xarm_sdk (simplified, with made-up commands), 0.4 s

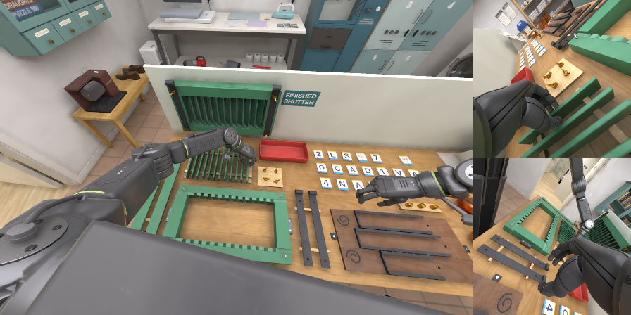R 369 -337 232, 0 0 -100, 4 100 0, 40, tips 13 13 104, 20 66 105, 5 66 105, -8 34 56, -18 33 50. L 546 55 39, 0 -1 -100, -13 99 -1, 12, tips 12 -27 105, 20 -52 105, 5 -51 105, -8 -34 55, -18 -33 50. Base. Camera 124 14 689, 56 13 -82, 22 -98 0
right.set_servo_cartesian([368.8, -337.4, 232.4, 179.9, 0.0, 177.7])
right.set_gripper_position(426)
right.move_thumb(12.7, 12.7, 104.1)
right.move_index(19.6, 66.0, 105.0)
right.move_middle(5.3, 65.6, 105.3)
right.move_ring(-8.3, 33.7, 55.7)
right.move_little(-17.5, 32.6, 49.9)
left.set_servo_cartesian([546.3, 55.0, 39.2, -179.6, 0.0, -172.5])
left.set_gripper_position(129)
left.move_thumb(12.5, -26.8, 104.5)
left.move_index(19.9, -51.8, 105.2)
left.move_middle(5.4, -51.4, 105.2)
left.move_ring(-8.4, -33.6, 55.4)
left.move_little(-17.9, -32.7, 50.3)
base.move(0.0, 0.0, 0.0)

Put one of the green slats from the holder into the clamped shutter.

right.set_gripper_position(427)
right.move_thumb(12.8, 12.6, 104.1)
right.move_middle(5.3, 65.8, 105.8)
right.move_ring(-8.3, 33.8, 56.0)
right.move_little(-17.3, 32.6, 49.8)
left.set_servo_cartesian([546.3, 54.9, 39.3, -179.6, 0.0, -172.5])
left.set_gripper_position(6)
left.move_thumb(12.5, -32.0, 104.7)
left.move_index(20.0, -43.9, 105.3)
left.move_middle(5.4, -47.2, 105.4)
left.move_ring(-8.5, -33.6, 55.5)
left.move_little(-17.7, -32.7, 50.4)
base.move(-0.1, 0.0, 0.0)
